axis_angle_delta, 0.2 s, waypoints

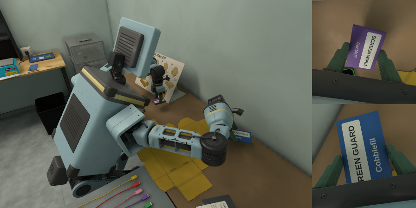R 564 -469 73, 32 -48 -82, -84 -55 0, 82. L 439 36 72, 1 -1 -100, -19 -98 1, 53. Base. Camera -180 -787 783, 48 66 -59, 80 -60 -3

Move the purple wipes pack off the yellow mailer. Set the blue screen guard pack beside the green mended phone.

right position: -1.2 6.8 0.3; rotation: 0.00 0.00 1.00 11.0; gripper: 7.2
left position: -1.1 6.0 0.2; rotation: 0.50 0.19 0.84 1.0; gripper: 4.3
base: 0.0 0.0 0.0
